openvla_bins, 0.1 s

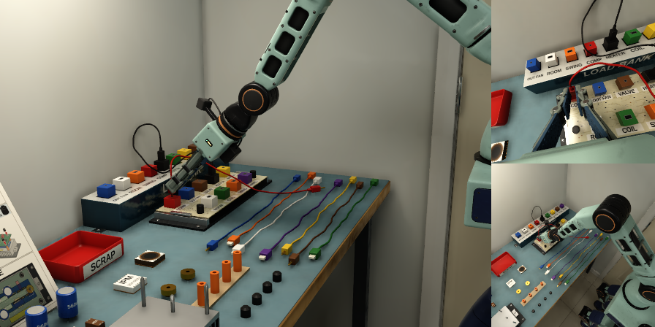R -149 41 1360, -63 62 47, 41 -25 88, 13. Base. Camera 479, -1 -96 -27

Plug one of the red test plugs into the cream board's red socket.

129 130 128 128 128 128 0 128 128 128
